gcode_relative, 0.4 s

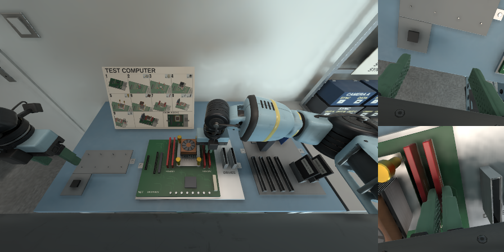R 445 -82 52, 0 0 -100, 0 -100 0, 6. L 338 375 177, 0 -1 -100, 0 -100 1, 78. Base. Head 0 50. Camera 180 0 524, 64 0 -77, 0 -100 0

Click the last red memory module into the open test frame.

T1 G91 G1 X0.1 Y-0.1 Z3.7 A0.0 B0.0 C0.0 S0.0
